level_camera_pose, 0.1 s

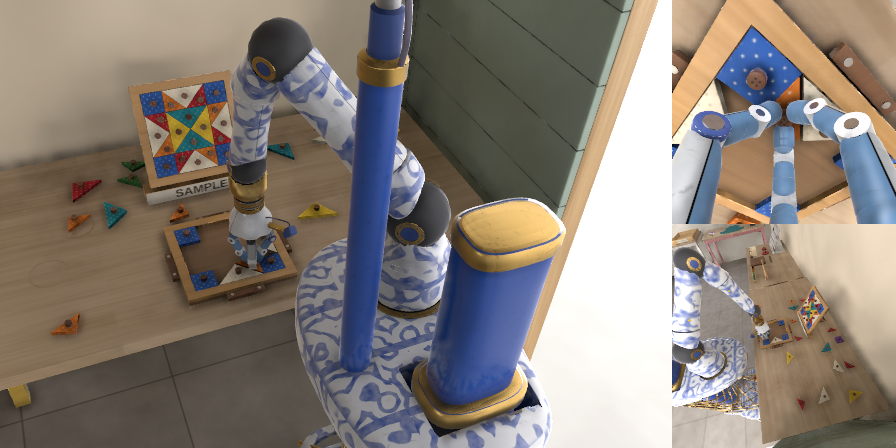R -130 1074 1084, 1 100 1, -82 2 -57, 8, tips 0 -11 146, 10 6 146, -12 7 146. Base. Camera 1107, 3 67 74, 100 -4 0
R467769521501600501418502443008t500500500i500500500m500500500 B500500500

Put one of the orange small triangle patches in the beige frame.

R468769521501600501418502443000t500510495i487493493m513492492
